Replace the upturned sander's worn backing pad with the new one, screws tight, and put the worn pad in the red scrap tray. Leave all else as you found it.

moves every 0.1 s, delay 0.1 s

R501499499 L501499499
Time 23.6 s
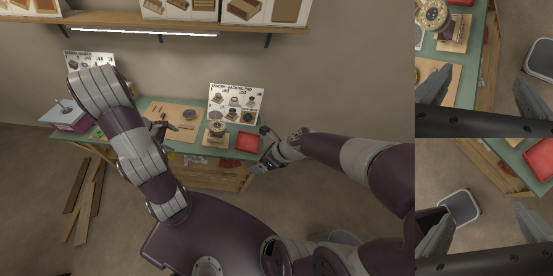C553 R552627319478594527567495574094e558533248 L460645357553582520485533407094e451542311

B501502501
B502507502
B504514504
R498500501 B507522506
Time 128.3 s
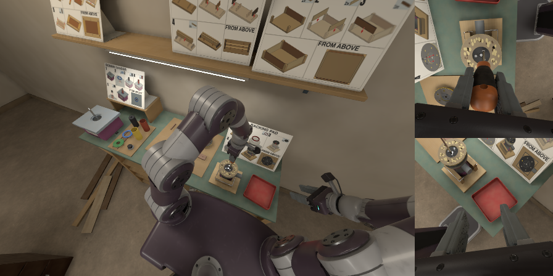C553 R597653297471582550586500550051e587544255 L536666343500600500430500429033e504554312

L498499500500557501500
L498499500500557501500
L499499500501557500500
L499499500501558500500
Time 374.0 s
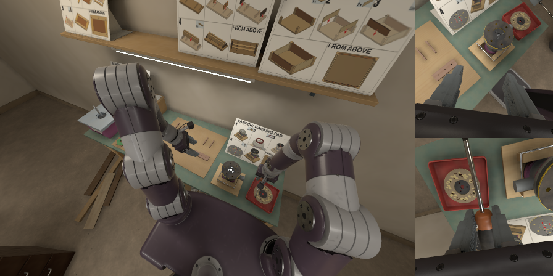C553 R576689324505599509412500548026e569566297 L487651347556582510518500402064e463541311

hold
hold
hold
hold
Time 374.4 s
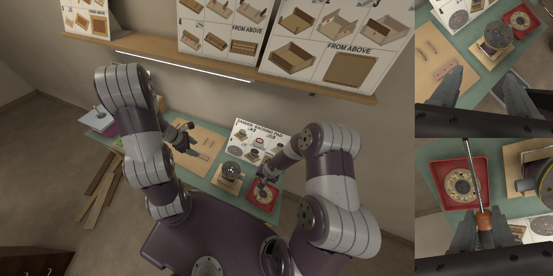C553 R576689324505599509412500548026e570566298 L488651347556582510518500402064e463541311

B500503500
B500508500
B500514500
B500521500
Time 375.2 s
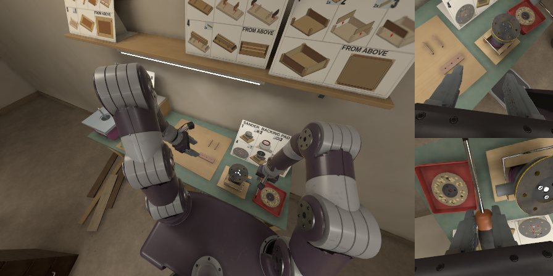C553 R576689324505599510412499548026e571566297 L487651347556582510518500402064e464541311

B499549500
B500554499
B500558499
B500563499
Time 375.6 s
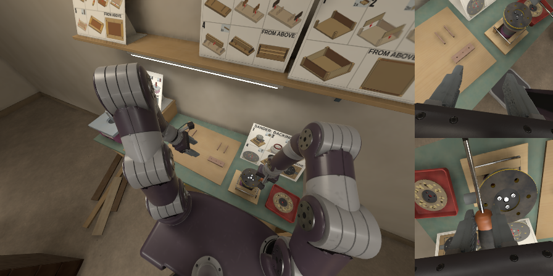C553 R576689324505599510412499548026e572566297 L488651347556582510518500402064e465541310

B500566500
R498498499 B500568500
B499570499
B499572499
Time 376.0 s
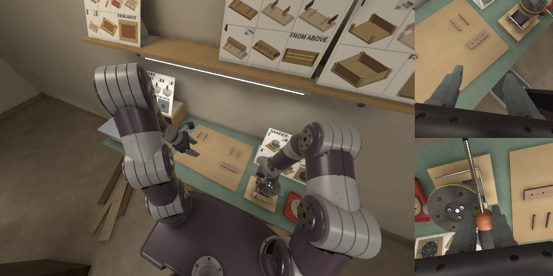C553 R576689324505599509412500548026e573566296 L488651347556582510518500402064e466541309

B499573499
B500573499
B500572499
B500571500
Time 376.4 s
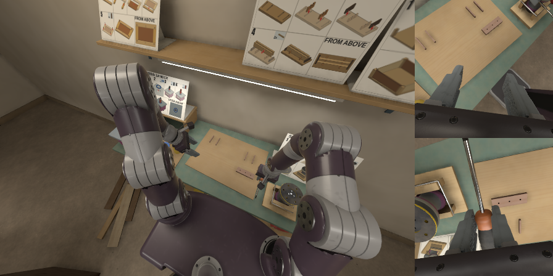C553 R577689324505599509412500548026e573565296 L488651347556582510518500402064e467541310

B500570500
B500568499
B499565499
R501499498500500500500 B499562499
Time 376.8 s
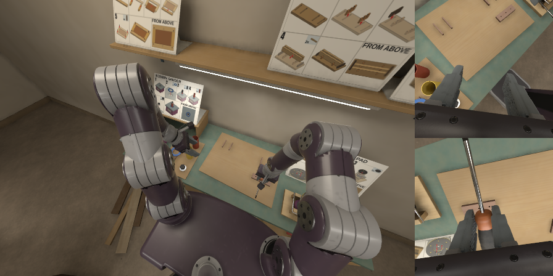C553 R577689323505599509412500548026e573565296 L488651347556582510518500402064e466541309

B500558500
B500554500
B499550500
B499544499
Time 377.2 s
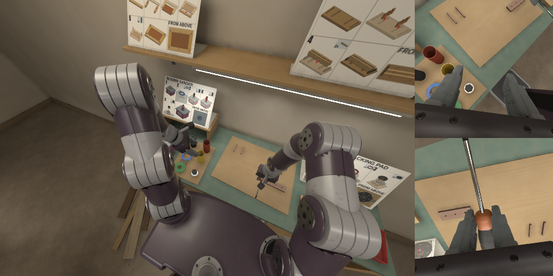C553 R577689324505599509412500548026e573565296 L488651347556582510518500402064e466541310

B500538499
B500533500
B500527500
B500520500
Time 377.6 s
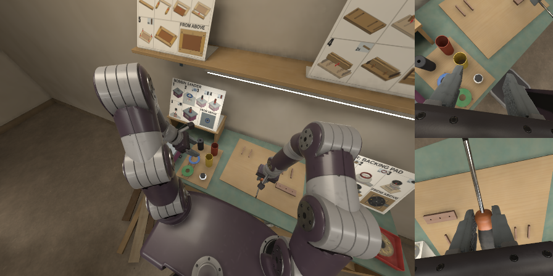C553 R577689323505599509412500548026e572565297 L488651347556582510518500402064e465540310

B500514500
B500508500
hold
hold
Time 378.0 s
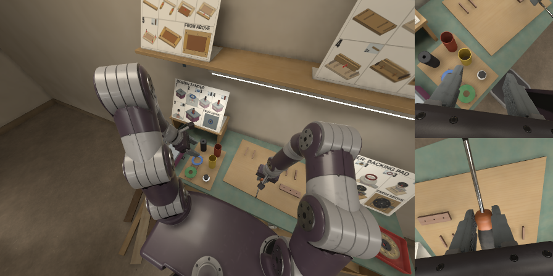C553 R577689323505599509412500548026e571565297 L488651347556582510518500402064e464540310

hold
hold
hold
hold
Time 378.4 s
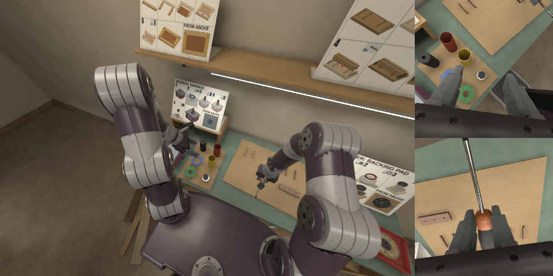C553 R576689324505599509412500548026e569565298 L488651347556582510518500402064e462541311

hold
hold
hold
hold
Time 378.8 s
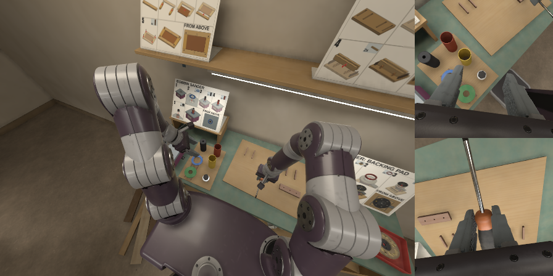C553 R576689324505599509412500548026e570565297 L488651347556582510518500402064e463541311

R503503504
R506508511500500499500
R511517523
R515525534500500498500
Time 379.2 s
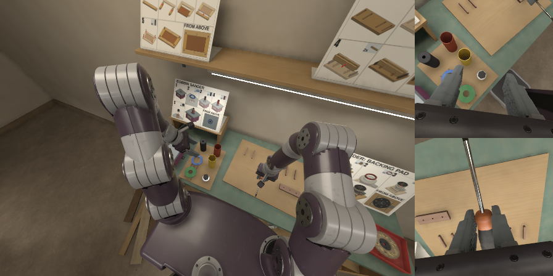C553 R578692327505599509412501548026e570568300 L488651347556582510518500402064e463541311

R519534542
R522540545501499499500
R521545543
R518547539502499500500
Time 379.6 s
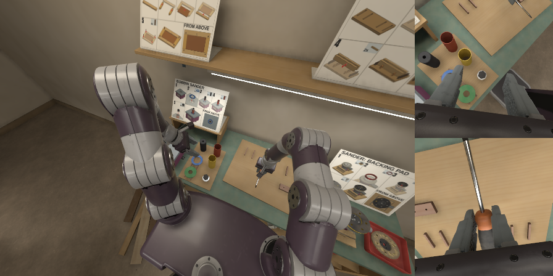C553 R586707344506600507412502547026e574584309 L488651347556582510518500402064e463541311

R513547529502499500500
R509544520502499501500
R505540511
R503534505
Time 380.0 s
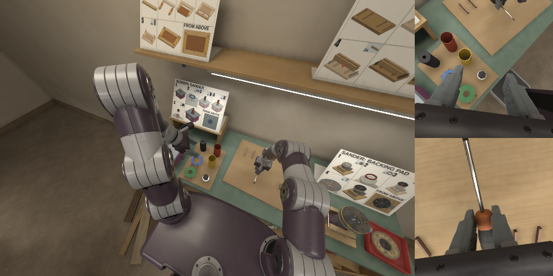C553 R590727356505600508411500546026e578608315 L488651347556582510518500402064e463540311

R501527501
R500521499
R500515499
R500510499
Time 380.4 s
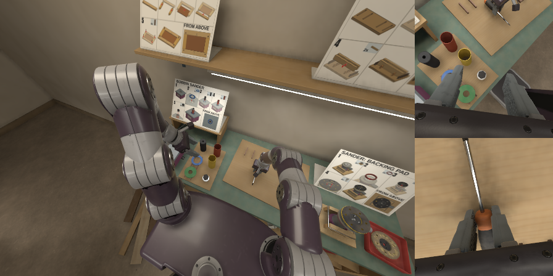C553 R590738356505599509411500546026e578621315 L488651347556582510518500402064e463540311

R500506499
R500503499
hold
hold
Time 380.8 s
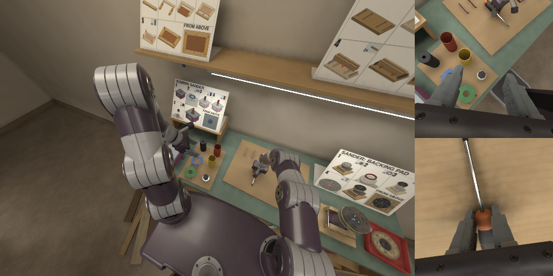C553 R591741357505599509411500546026e578625315 L488651347556582510518500402064e463541311

hold
R500501499500500500522
hold
hold
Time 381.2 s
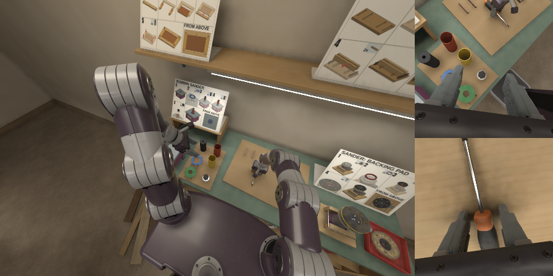C553 R591741357505599509411500546048e578625315 L488651347556582510518500402064e463541311

hold
R500496498
R500492498
R500485499
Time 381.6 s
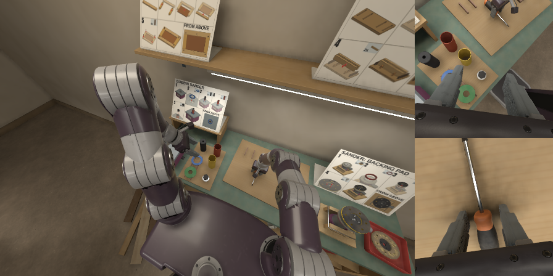C553 R590740357505599509411500546048e578625315 L488651347556582510518500402064e463541311

R500476499
R499468497500500500532
R498461494
R496458488
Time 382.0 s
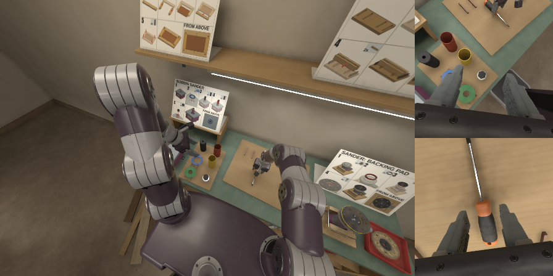C553 R590730356505599510411500546048e578615315 L488651347556582510518500402064e463541311

R492457480
R490460475
R489465474
R491472477
